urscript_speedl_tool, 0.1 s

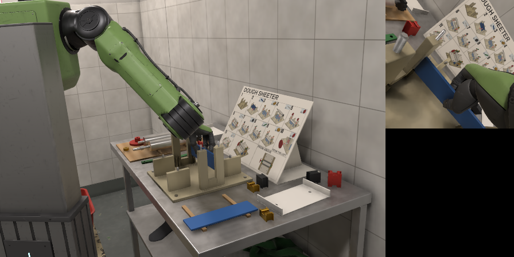R 10 453 1191, 12 97 -22, 83 3 56, 2, tips 15 36 124, 21 53 125, 4 52 125, -12 48 122. Base. Camera 533, -2 28 96, 100 6 0

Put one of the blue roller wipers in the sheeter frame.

speedl(in_tool([0.012, -0.013, 0.008, 0.09, 0.07, -0.02]), a=5)
rq_move(255)
set_thumb([0.000, 0.000, 0.000])
set_index([0.000, 0.000, 0.000])
set_middle([0.000, 0.000, 0.000])
set_ring([0.000, 0.000, 0.000])
set_base([0.000, 0.000, 0.00])
